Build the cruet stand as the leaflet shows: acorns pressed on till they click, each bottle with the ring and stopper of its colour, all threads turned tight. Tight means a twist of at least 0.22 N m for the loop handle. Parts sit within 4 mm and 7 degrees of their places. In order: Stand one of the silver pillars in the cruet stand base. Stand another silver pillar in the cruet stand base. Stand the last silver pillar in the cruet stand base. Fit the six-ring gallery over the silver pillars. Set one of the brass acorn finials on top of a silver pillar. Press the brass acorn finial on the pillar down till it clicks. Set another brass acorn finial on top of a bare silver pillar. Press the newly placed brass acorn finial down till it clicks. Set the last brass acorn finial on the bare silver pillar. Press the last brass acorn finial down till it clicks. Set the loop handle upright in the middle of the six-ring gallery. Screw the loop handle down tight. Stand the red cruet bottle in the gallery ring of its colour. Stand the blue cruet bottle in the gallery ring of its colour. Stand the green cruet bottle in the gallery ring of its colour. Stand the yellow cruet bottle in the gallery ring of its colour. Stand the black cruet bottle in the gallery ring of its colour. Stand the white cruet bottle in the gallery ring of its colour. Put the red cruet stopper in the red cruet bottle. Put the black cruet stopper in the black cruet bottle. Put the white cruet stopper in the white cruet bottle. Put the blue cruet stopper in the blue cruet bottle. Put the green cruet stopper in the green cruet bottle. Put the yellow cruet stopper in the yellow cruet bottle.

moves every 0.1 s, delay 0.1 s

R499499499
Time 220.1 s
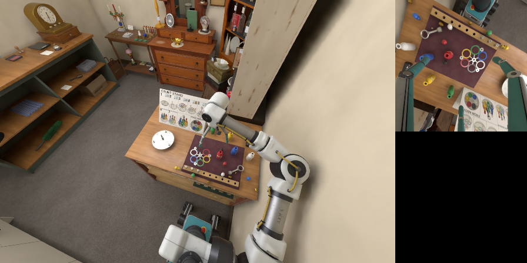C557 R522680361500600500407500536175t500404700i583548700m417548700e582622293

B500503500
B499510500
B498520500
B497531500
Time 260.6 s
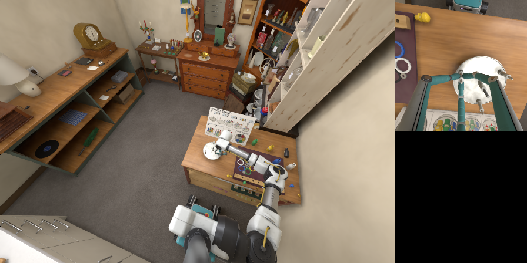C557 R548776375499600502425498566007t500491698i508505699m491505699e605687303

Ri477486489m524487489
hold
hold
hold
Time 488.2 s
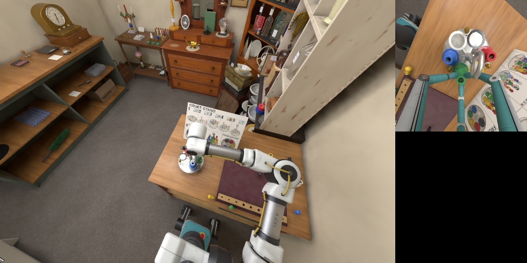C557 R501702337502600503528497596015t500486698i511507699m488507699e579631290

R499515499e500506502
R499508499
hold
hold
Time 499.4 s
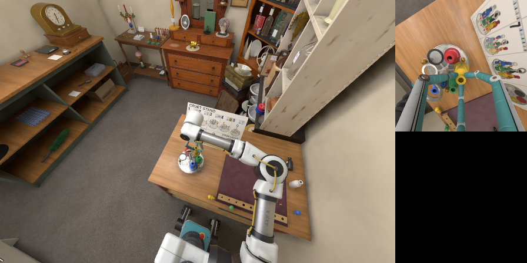C557 R497702350502600498597498526015t500486699i512507698m488507699e568629294

R498515499
hold
R499501499
hold
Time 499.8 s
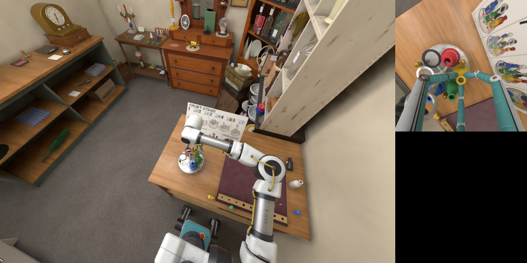C557 R497705349502600498597498526015t500486698i512507698m488507699e568630294

hold
Rt500510497i488492496m513491495
Rt500501500i500500501m500500501
Rt500499500i501500500m499500500
Rt500498500i501501500m499501500
Ri501501499m499501499
Rt500498500i502501500m498501500
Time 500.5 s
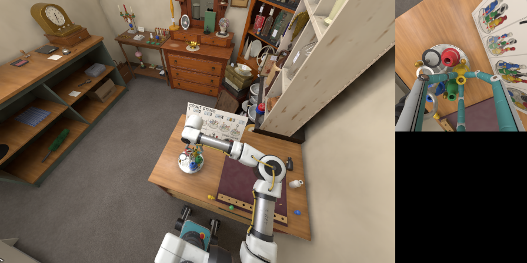C557 R497705349502600498597498526020t500483699i514509699m486508700e568630294

Rt500491500i508504500m490505500
Rt500485501i513507501m487507500
Rt500482501i516509501m485509500
Rt500487500i512507500m488507500
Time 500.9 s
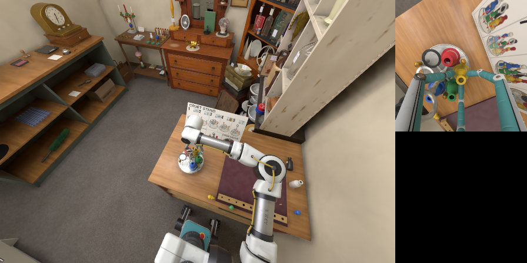C557 R497706349502600498597498526045t500470700i524514699m475514700e568630294

Ri507504500
hold
hold
hold
R499491500
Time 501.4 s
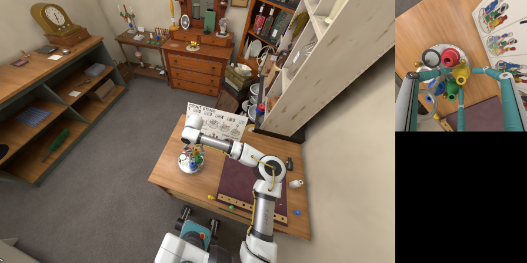C557 R497706349502600498597498526066t500461699i534520700m466520700e568630294

R499477500
R507460502
R520449505
R539450512499501499500
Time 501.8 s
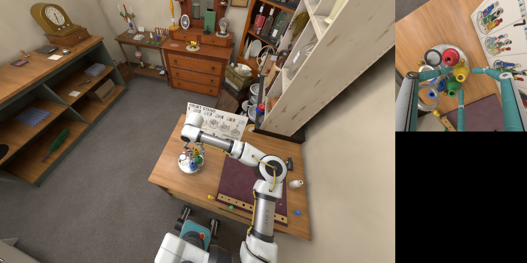C557 R498698350502600498597498526066t500461699i534520700m466520700e569626293

R558462518
R571477519498502499500e529496487
R580489516e537502485
R584495509499502499500e542505482
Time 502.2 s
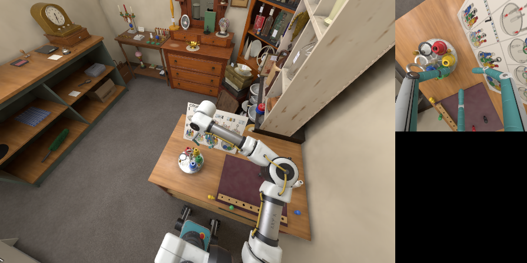C557 R517686355503600497597498524066t500461699i534520700m466520700e578623288

R584498501499502499500e544507480
R584499495499502499500e545508477
R584499491499502499500e543506475
R584499489499502499500e541506473
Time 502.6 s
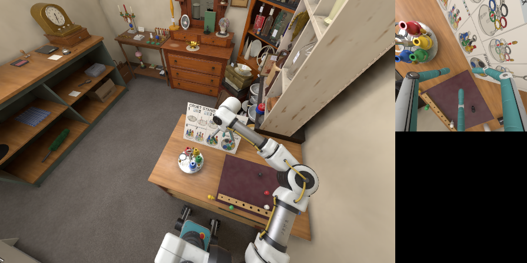C557 R545685356503600496597498522066t500461699i534520700m466520700e593625280

R584499487498502498500
R583499486498502498500
R583500484
R583500484499502499500e530509474
